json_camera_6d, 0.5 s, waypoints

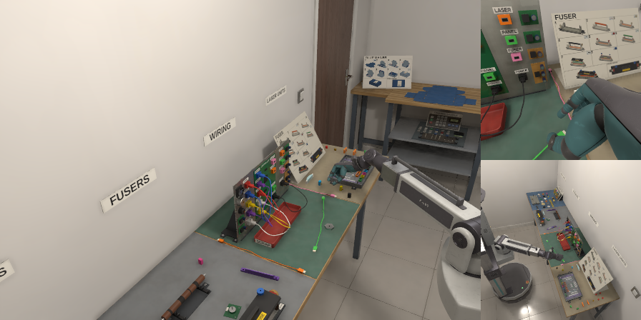R 453 103 1825, -54 82 16, -39 -41 83, 11, tips 15 26 122, 15 69 123, 6 36 86, -8 32 78, -18 32 70. Base. Camera 1964, -6 -88 -47
{"arm": {"position": [0.453, 0.103, 1.825], "rotation": [-0.745, -0.388, -0.542, -0.386, -0.411, 0.825], "gripper": 0.011, "thumb": [0.015, 0.026, 0.122], "index": [0.015, 0.069, 0.123], "middle": [0.006, 0.036, 0.086], "ring": [-0.008, 0.032, 0.078], "little": [-0.018, 0.032, 0.070]}, "base": [0.000, 0.000, 0.000]}

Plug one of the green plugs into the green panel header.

{"arm": {"position": [0.446, 0.110, 1.813], "rotation": [-0.794, -0.588, -0.153, 0.186, -0.475, 0.860], "gripper": 0.010, "thumb": [0.015, 0.027, 0.121], "index": [0.014, 0.069, 0.123], "middle": [0.006, 0.036, 0.086], "ring": [-0.008, 0.032, 0.077], "little": [-0.018, 0.033, 0.070]}, "base": [0.000, 0.000, 0.000]}
